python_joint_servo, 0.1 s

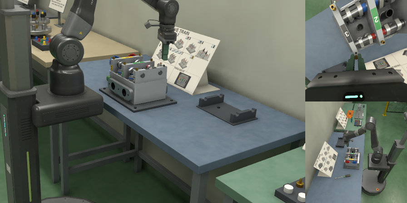R joints 8 28 94 0 58 -167, 481 -124 214, 0 0 -100, 35 94 0, 9. Torso joints 545. Base. Camera -647 -1530 695, 57 74 -36, 81 -59 5
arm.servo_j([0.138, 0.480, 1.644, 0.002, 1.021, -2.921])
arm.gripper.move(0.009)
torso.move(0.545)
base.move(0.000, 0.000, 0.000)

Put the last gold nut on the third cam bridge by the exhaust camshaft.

arm.servo_j([0.143, 0.495, 1.656, 0.003, 0.995, -2.940])
arm.gripper.move(0.006)
